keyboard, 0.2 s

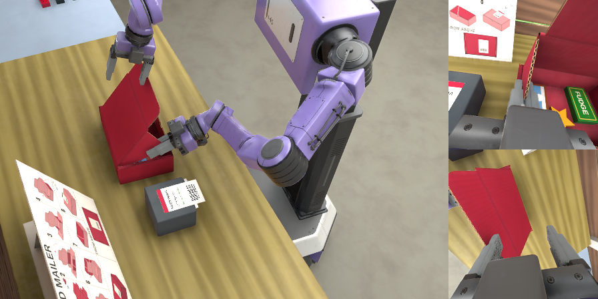R -193 986 1023, -29 95 -13, -93 -31 -18, 79. L -122 1157 908, -86 39 -32, -34 1 94, 6. Base. Camera 2044, 5 78 62, 100 -7 0

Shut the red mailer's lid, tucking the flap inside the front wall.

R> d13 f20 s1 i3 q4 l5 L> x6
